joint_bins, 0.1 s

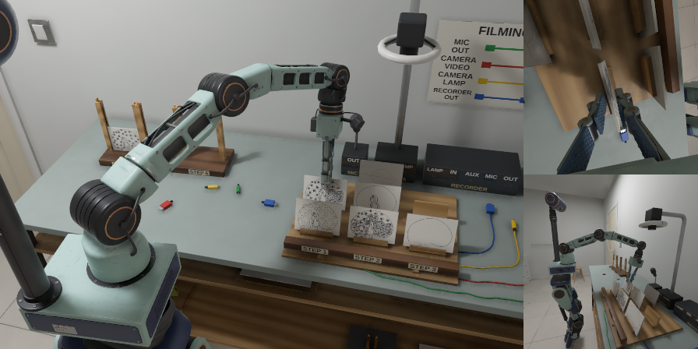R joints 32 65 -15 44 3 86 54, 487 -410 113, -30 1 -95, -95 8 30, 20. Torso joints 422. Base. Camera -681 -492 1021, 77 18 -61, 18 -98 -5

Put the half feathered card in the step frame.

128 128 128 131 128 125 128 35 128 128 128 128
